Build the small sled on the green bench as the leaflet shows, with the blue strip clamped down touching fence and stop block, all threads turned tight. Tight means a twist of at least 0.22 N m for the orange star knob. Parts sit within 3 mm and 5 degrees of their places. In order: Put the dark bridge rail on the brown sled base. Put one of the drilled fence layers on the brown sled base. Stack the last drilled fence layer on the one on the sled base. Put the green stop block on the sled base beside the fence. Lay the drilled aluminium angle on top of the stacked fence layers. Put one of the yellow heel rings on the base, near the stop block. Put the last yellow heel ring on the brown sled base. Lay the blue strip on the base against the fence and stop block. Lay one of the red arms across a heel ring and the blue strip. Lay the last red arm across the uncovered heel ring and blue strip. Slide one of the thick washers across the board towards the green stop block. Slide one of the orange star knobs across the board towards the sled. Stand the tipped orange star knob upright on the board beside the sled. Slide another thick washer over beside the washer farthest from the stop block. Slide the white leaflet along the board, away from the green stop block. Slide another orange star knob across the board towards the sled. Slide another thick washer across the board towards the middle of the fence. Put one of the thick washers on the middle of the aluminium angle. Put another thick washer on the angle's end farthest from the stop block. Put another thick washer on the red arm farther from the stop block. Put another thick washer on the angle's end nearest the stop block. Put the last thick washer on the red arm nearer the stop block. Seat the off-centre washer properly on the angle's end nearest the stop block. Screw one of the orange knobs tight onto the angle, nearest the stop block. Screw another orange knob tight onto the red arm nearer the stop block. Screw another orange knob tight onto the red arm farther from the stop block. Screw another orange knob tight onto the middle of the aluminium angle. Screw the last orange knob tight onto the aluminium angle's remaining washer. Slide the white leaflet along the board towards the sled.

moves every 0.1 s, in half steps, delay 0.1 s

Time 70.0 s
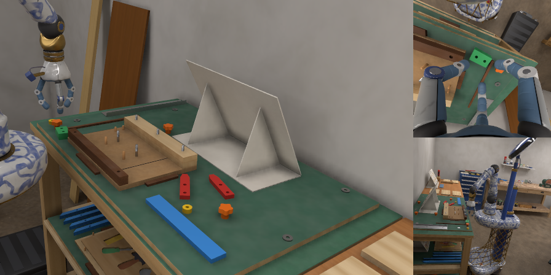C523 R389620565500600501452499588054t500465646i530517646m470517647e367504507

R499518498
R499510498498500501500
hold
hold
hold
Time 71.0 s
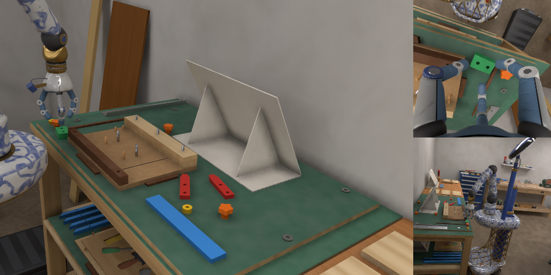C523 R391630565500600500460500592057t500463647i532518647m468518647e370505515

R504544499
R502540499
R500534500
R500520500
hold
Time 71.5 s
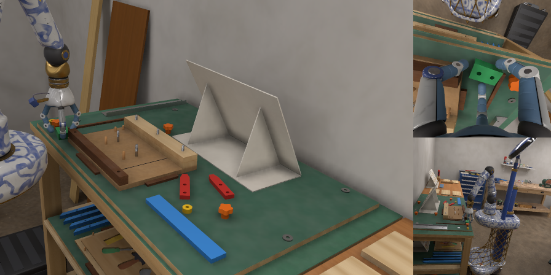C523 R392641564500600500464500593058t500463647i532518647m468518647e374509525

R499500498
Rt500503500i498499500m502499500
Rt500508500i493496500m507496500
Rt500512500i490494500m510494500
Rt500512500i490494500m510494500
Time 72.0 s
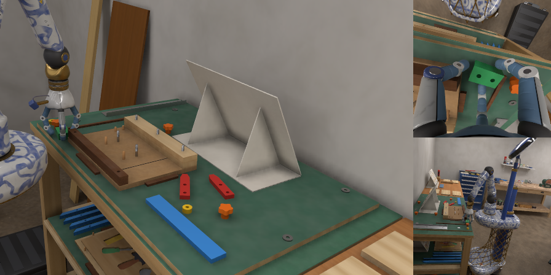C523 R392642564500600500464500593053t500466647i530517647m470517647e374509526

Rt500511500i489494500m511494500
Rt500501499i496499498m504498498
Rt500504497i491497495m509495495
Rt500508495i486494492m515492492
Rt500508496i487494494m514493493
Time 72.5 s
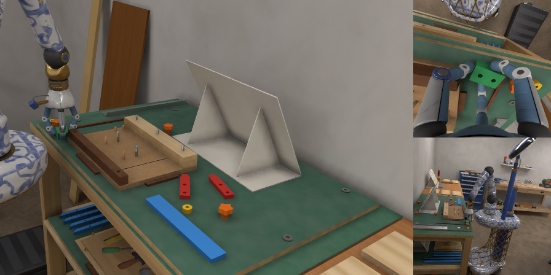C523 R392642564500600500464500593037t500475646i524513647m475513647e374509526

Ri488495495m514494494
hold
hold
R500474500m514495495
R500444500
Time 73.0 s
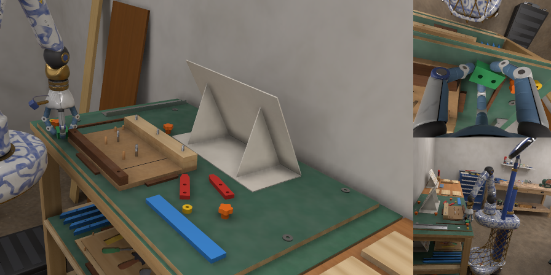C523 R392642564500600500464500593035t500476645i523512646m476512646e374509526

R502416499
R510402498500504500500
R532412495498518501500
R558432489498536501500t500506498i487496495m514494494
R581462488498554501500
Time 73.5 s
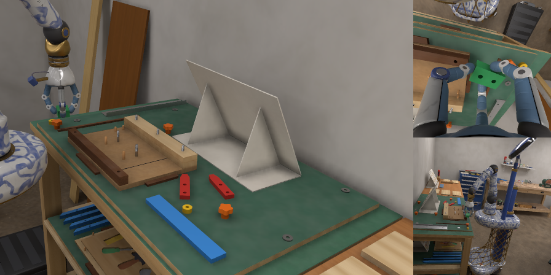C523 R394621564500600501469499595035t500476645i523512646m476513646e369504508

R594486483500566500500
R604500481499572498500
R606504480499574498500
R608504480499574498500
R609504479499572498500i487497495m514495494
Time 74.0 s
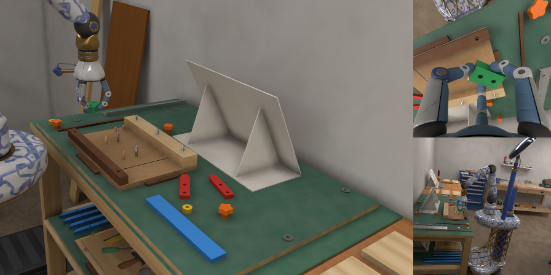C523 R419617560500600500528500596036t500476645i523512646m476513646e375505512

R608506480501570497500
R602506482501568497500
R582504485501554497500e535522536
R558502489501538497500
R528500494499520498500
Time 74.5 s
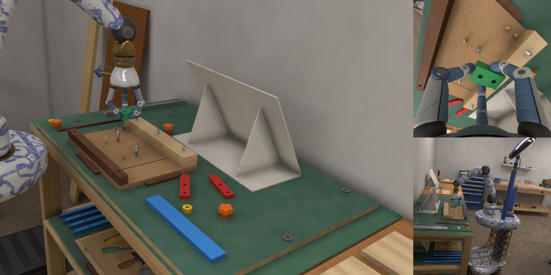C523 R446618555500600500578500562036t500476645i523513646m476513646e386511522

hold
R500500500
hold
Ri486497495m516495494 B500501500
B501507500
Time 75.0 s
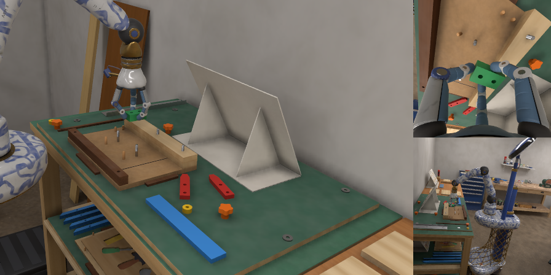C523 R450618555501600500584500555036t500476645i523513646m476513646e387512524

B502519500
Rt500505498m515495494 B502531500
B503539500
B503543500
B503541500
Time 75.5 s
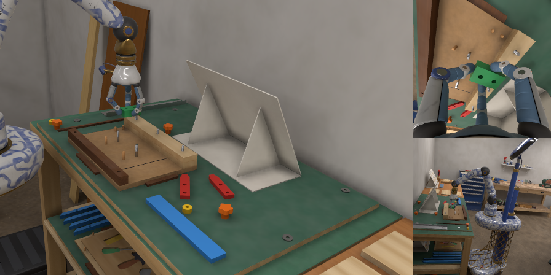C523 R443618565501600500583499555036t500476645i523513646m476513646e381512534

B503535500
B502525500
Rm515496494 B501513500
hold
hold
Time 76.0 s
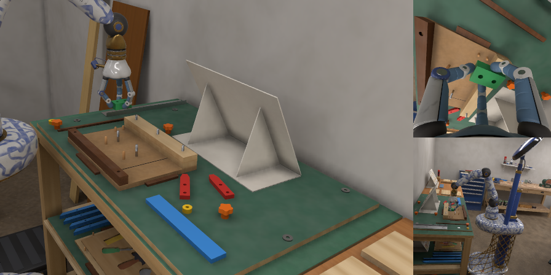C523 R434618578501600499583499555036t500477645i523513646m476513646e372512547

Rm516495494
Rt500504499
hold
hold
R497518499
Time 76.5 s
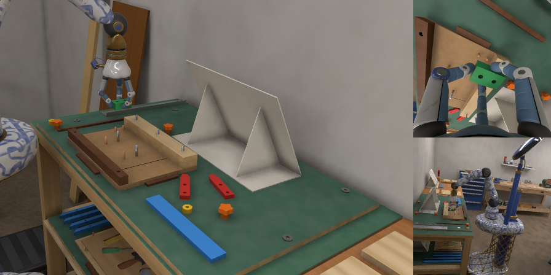C523 R434618578501600500583499555036t500476645i523513646m476513646e372512547

R497536497i486497495
R495552493
R493558494
R494548496m516496494
R496534495
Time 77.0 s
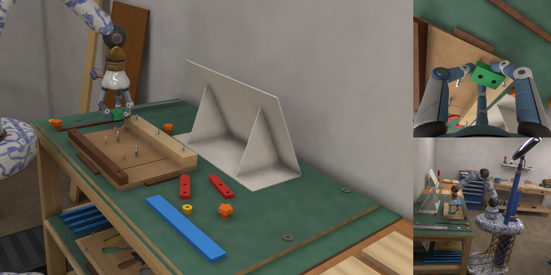C523 R434628577501600500584500555036t500476645i523513646m476513646e375514551

R497518497
hold
R500498500
hold
hold
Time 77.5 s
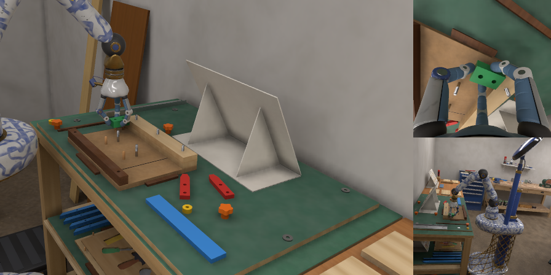C523 R433633576501600500584499555036t500476645i523513646m476514646e377516552

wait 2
R500502500i485498495
R500506500
R500508500
R500508500t500503499
R500510500
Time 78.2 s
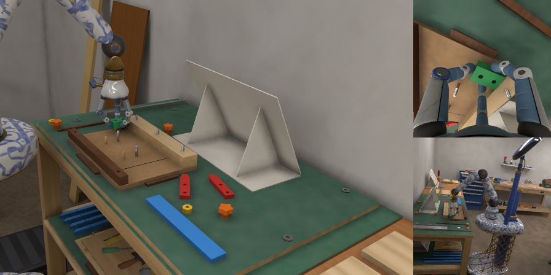C523 R433634576501600500584500555036t500477645i523513646m476514646e378516552

R500510500
R500510500i486497495
R500510500501500502500t499500500i491499497m511498496
R500510500
R500508500i490498497m513497496
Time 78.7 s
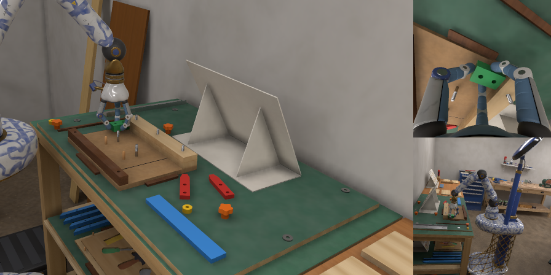C523 R433637577500600500583500555036t500476646i523514646m476514646e379517553

R500508500m514497495
R500508500
R500508500
Ri488498496m514497495
R500498500t500503499i486497496m515496495
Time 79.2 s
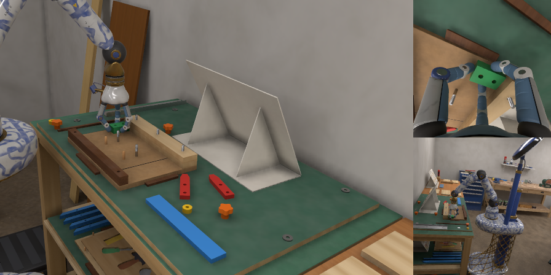C523 R433639577500600500584500555036t500476646i524513646m477513645e380518554

Ri486497495
R500500500
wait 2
Rm514497495
Rt500502499i491498497m510498497
Rt500501500i498500500m502499500
Rt500499500i501500500m499500500
Rt500498500i501501500m499501500
Rt500497500i501501500m499501500
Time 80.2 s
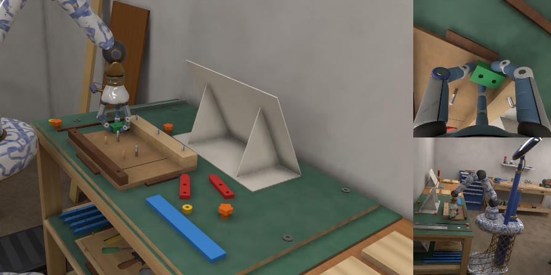C523 R433639577500600500583500555038t500475646i525513646m475513646e380518554

Rt500497500i502502500m498502500
Rt500494500i504503500m495503500
Rt500494500i504503500m495503500
Ri502502500m497502500
hold
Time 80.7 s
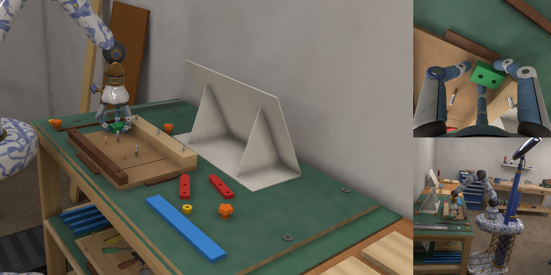C523 R433639577500600500583500555050t500468646i529516646m471517646e380518554

hold
Rt500499500
Rt500499501
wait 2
R498474501t500503500i497498500m503499500
R499446503t500509500i492496501m507496501
R504424516500506500500t500512500i490494501m509495501
R510422534500516500500t500502500i499499500m501499500
